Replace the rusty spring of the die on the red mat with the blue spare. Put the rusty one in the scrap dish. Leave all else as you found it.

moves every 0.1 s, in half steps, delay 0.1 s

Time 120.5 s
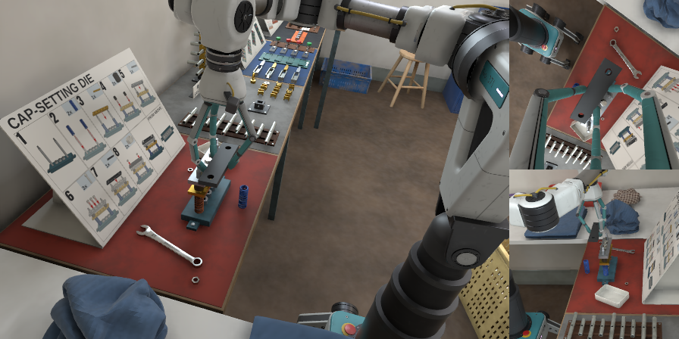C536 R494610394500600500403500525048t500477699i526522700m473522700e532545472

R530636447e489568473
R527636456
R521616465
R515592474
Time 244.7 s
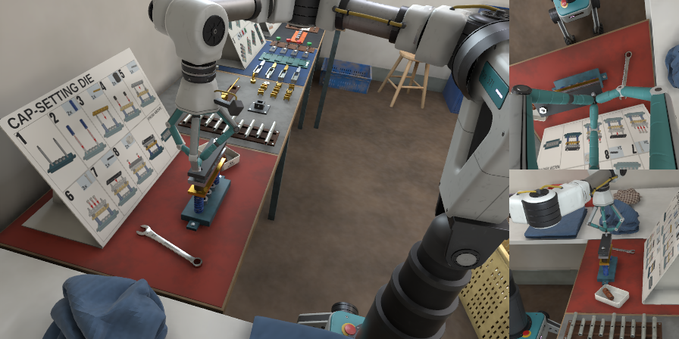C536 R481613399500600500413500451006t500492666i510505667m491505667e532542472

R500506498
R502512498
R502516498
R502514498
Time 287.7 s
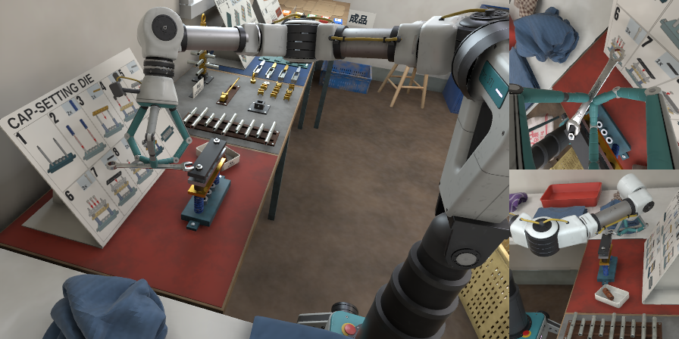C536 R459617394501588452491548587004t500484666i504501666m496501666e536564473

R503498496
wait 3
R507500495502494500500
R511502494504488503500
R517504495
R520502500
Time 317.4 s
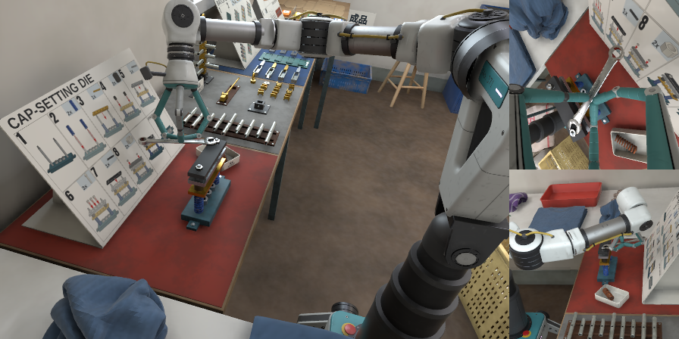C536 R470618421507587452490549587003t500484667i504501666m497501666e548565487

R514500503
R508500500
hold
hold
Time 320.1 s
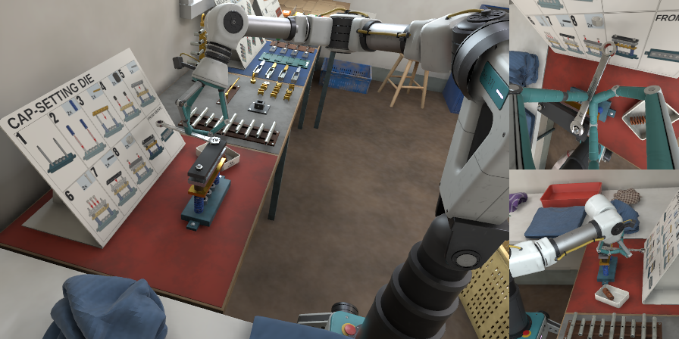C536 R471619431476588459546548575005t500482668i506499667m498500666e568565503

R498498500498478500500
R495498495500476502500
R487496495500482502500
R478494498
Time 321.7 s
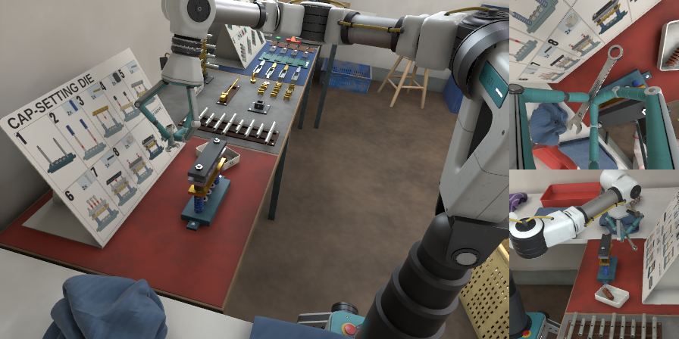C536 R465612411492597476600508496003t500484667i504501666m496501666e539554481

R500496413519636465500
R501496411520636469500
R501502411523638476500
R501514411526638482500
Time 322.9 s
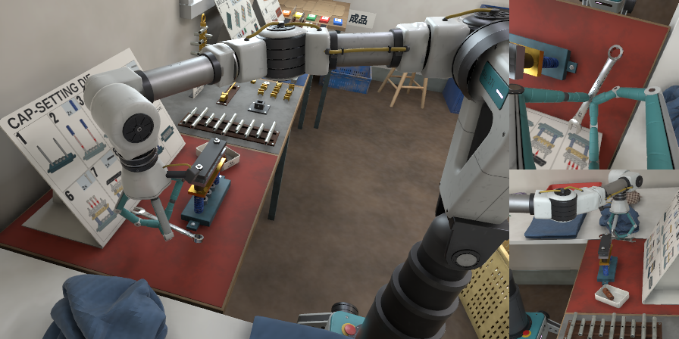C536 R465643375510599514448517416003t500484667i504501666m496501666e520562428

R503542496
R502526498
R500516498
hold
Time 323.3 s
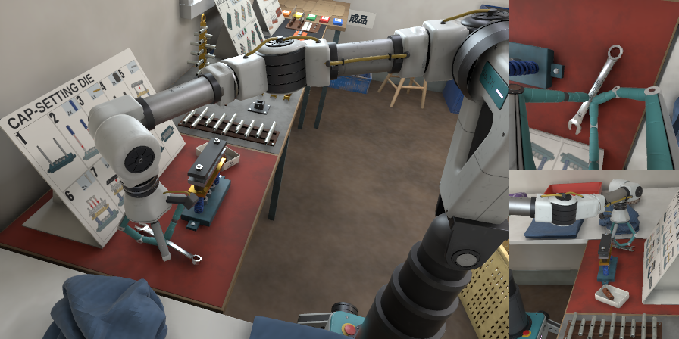C536 R466651375509599514445517418003t500484667i504501666m496501666e521565427

hold
R502498498
R502498498500502500500
hold
hold
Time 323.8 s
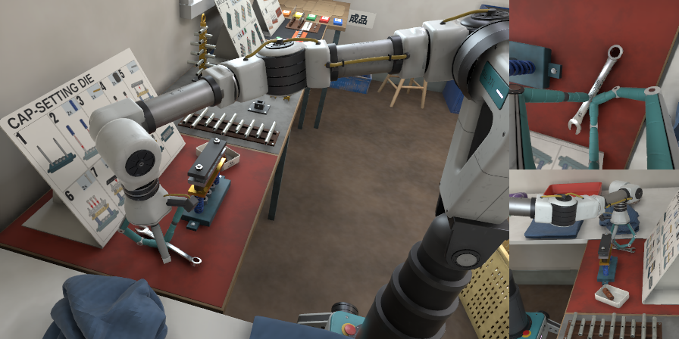C536 R465652375509599514445517418003t500484667i504501666m496501666e521565427

hold
Rt500514494i485493493m514493493
Rt500501511i500502512m499501512
Rt500486523i519513525m480512525
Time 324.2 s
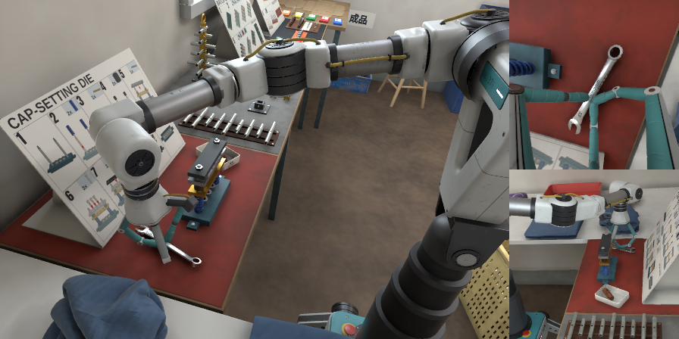C536 R465651374509599514444517419005t500485674i505503675m495504674e521565427

Rt500479524i527516524m472515524
Rt500477519i529516518m472515517
Rt500479511i537521516m466520516
Rt500484507i539523514m464521514
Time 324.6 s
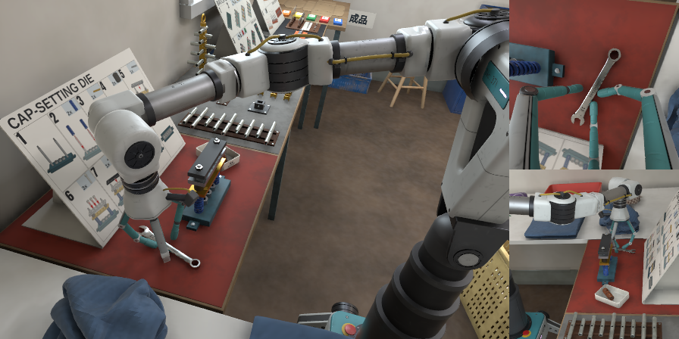C536 R465648374509599514444516419034t500463696i514508688m484508688e520563427

Rt500489504i541524512m462523512
R502536500502500498500t500500499i541524510m461523510
Rt500505497i542524507m461523507
Ri542525506m460524506
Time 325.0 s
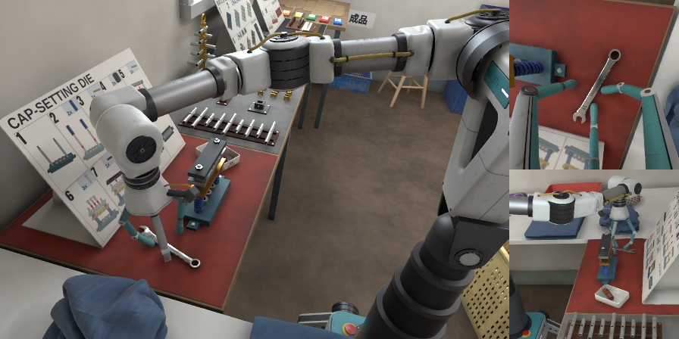C536 R465646374508599513444515418049t500456698i521511693m478512693e520563428

Rt500503499i543526505m460525505
R502534500i541526505m463524505
R502520500i540526504m464524504
R504498499503498496500m468523503
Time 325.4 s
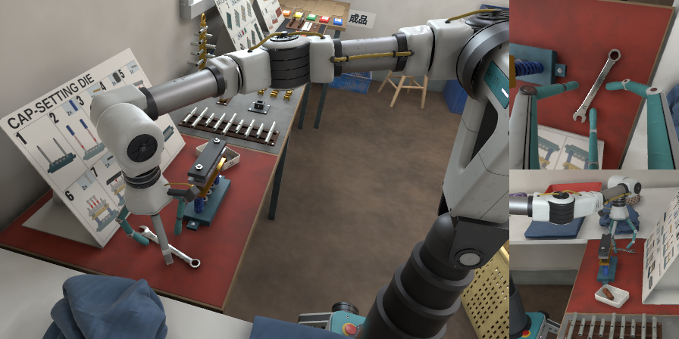C536 R465645374507599513444515418071t500458697i536518695m462520695e520563428

R511468498500498498500i530522502m475519502
R519428495498496500500i518515501m487512501
R527384495493494503500i500502500m506498501
R536352495491492506500i478486500m522486500
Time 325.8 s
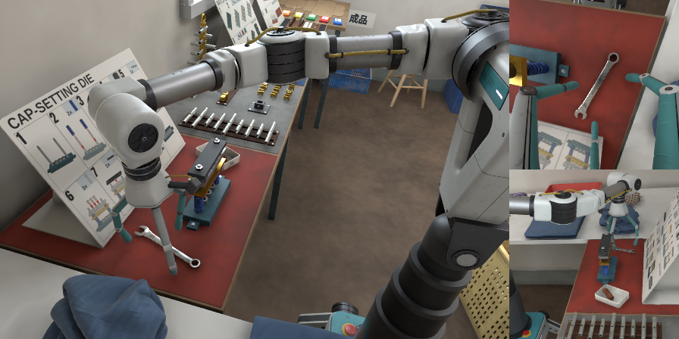C536 R467636373507599511446513417111t500459697i563539697m440537698e520558433

R537344497486490508500i474483500m523485499
R535348496487490506500i480487500m516489499
R534354494487490506500
R530380493491492504500m503498500
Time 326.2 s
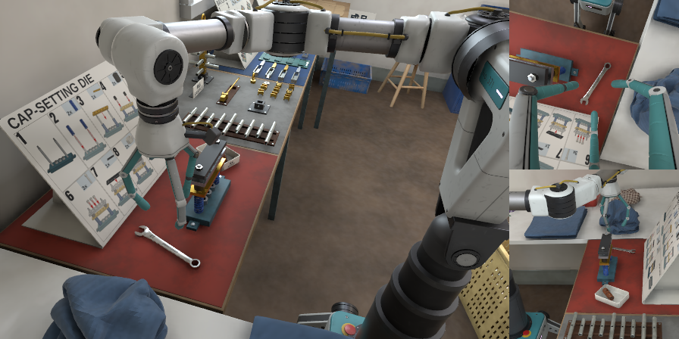C536 R472611373502600503450504413072t500459697i537522698m463522697e521547444

R522414494493494503500
R513448496496498501500
R507470497
R505484497
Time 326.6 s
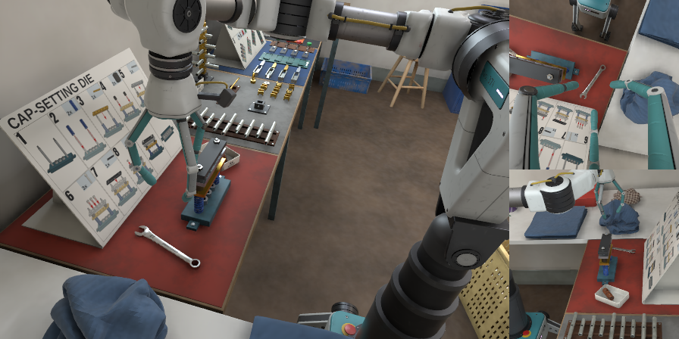C536 R475600372500600500452500412071t500459697i537521698m464521697e521542447

hold
hold
hold
hold
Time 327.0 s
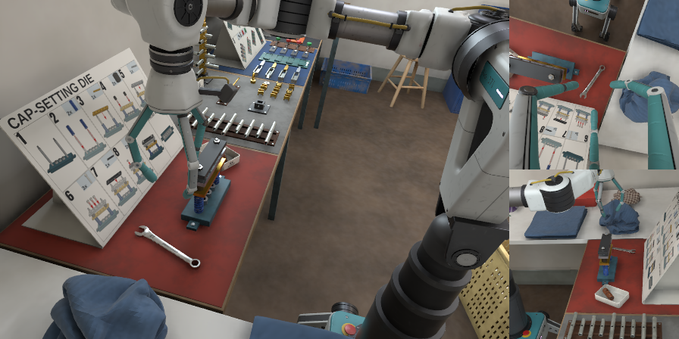C536 R475599372500600500452500412071t500459697i537521698m464521697e521542446

hold
hold
hold
hold
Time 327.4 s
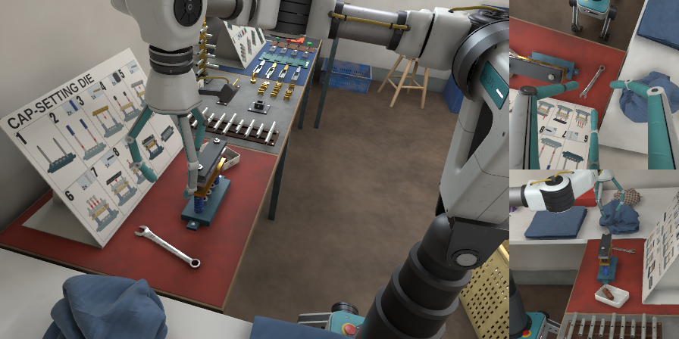C536 R475599372500600500452500412071t500459697i537521698m464521697e521542446

hold
hold
hold
hold
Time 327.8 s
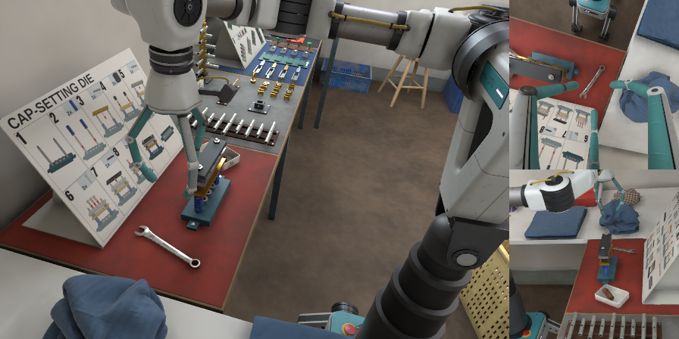C536 R475599372500600500452500412071t500459697i537521698m464521697e521542446

done
